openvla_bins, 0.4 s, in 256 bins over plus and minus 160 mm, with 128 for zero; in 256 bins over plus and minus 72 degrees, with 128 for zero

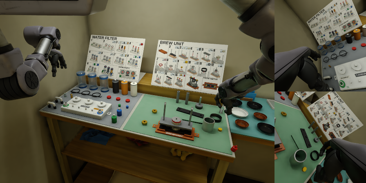R 398 87 808, 16 86 49, -5 -49 87, 15, tips 16 24 108, 23 66 109, 5 44 73, -11 40 65, -27 38 59. L -410 -111 917, -1 88 47, -3 47 -88, 96, tips 15 12 123, 26 -105 124, 5 -106 125, -16 -106 122, -40 -102 103. Base. Camera 569, 1 -88 -47

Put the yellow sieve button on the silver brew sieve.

146 174 152 128 129 129 41 127 127 129 128 132 129 128 128 131 128 128 130 128 128 131 128 128 128 128 128 128 255 128 128 128 128 128 128 128 128 128 128 128 128 128 128 128 128 128 128
